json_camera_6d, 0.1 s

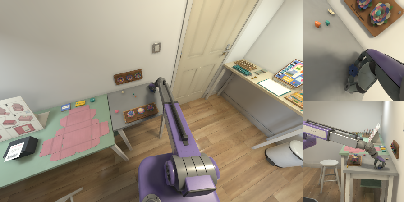R 5 -112 1145, 0 63 77, -69 -56 46, 20, tips 16 21 105, 17 75 105, 6 36 87, -9 31 78, -19 32 70. Base. Camera 816, 0 -64 -77
{"arm": {"position": [0.005, -0.112, 1.145], "rotation": [-0.719, 0.539, -0.439, -0.695, -0.556, 0.457], "gripper": 0.020, "thumb": [0.016, 0.021, 0.105], "index": [0.017, 0.075, 0.105], "middle": [0.006, 0.036, 0.087], "ring": [-0.009, 0.031, 0.078], "little": [-0.019, 0.032, 0.070]}, "base": [0.000, 0.000, 0.000]}

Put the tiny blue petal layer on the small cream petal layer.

{"arm": {"position": [0.005, -0.108, 1.150], "rotation": [-0.719, 0.539, -0.438, -0.695, -0.556, 0.456], "gripper": 0.014, "thumb": [0.018, 0.025, 0.104], "index": [0.018, 0.070, 0.105], "middle": [0.006, 0.037, 0.087], "ring": [-0.009, 0.031, 0.078], "little": [-0.017, 0.032, 0.070]}, "base": [0.000, 0.000, 0.000]}
